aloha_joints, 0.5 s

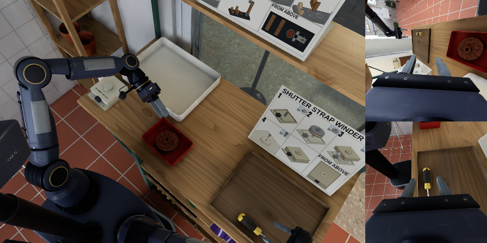R joints 71 43 13 59 12 100 38, 322 -549 136, 12 75 -64, 99 -16 0, 55. L joints 9 37 24 89 25 65 -13, 463 -2 265, -22 -80 -55, 14 53 -83, 52. Torso joints 571. Base. Camera 72 -339 1157, 40 25 -88, 53 -85 0
[0.153, 0.653, 0.426, 1.545, 0.433, 1.142, -0.224, 0.48, 1.233, 0.750, 0.224, 1.038, 0.214, 1.746, 0.666, 0.50, 0.571, 0.000, 0.000, 0.000]

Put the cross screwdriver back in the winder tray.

done
